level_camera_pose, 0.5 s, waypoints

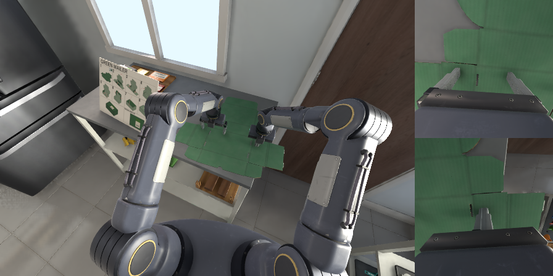R 251 690 501, 4 99 12, 95 0 -31, 0. L 33 690 600, 4 99 13, 95 0 -31, 110. Base. Head 8 52. Camera 706, 0 79 62, 100 0 0
R563672375504599512595500469000 L508672400504599513595500469110 B500500500 E500500

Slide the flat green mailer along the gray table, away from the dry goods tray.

R556675366501600506599500485000 L499675382501600506599500484110
